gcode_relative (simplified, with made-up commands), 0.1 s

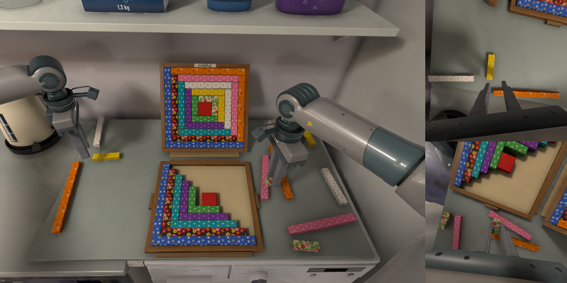R 562 -437 932, 0 0 -100, 97 23 0, 21. L 665 135 931, -1 -1 -100, -94 -34 1, 33. Base. Camera 129 -243 1492, 72 -2 -70, -1 -100 2

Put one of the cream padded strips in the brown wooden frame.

T1 G91 G1 X-4.9 Y16.9 Z-0.3 A0.1 B0.0 C8.9 S10.0
T2 G91 G1 X2.8 Y3.5 Z0.3 A0.4 B0.1 C-0.7 S32.7
